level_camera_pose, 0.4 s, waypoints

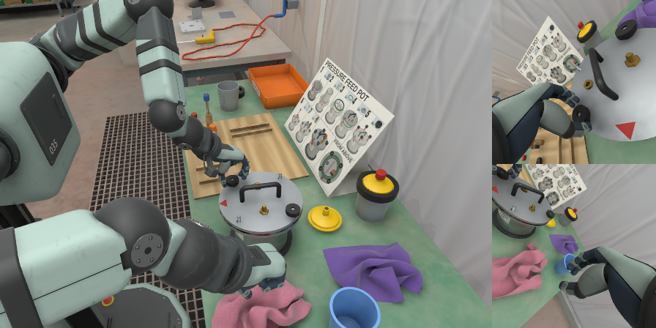R 4 460 267, 0 100 0, 84 0 55, 22, tips 13 22 105, 20 56 105, 5 56 105, -8 34 56. L -48 550 614, 0 100 1, -81 1 -59, 40, tips 12 -13 104, 20 -66 105, 5 -66 105, -8 -34 55. Camera 719, -2 63 77, 100 3 0
R501615317500600500584500555022t500500500i500500500m500500500r500500500 L488638404500600501419501441040t500500500i500500500m500500500r500500500

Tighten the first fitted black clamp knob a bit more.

Rm500499500 L487638403500600501419501441029t500496500i500508500m500508500
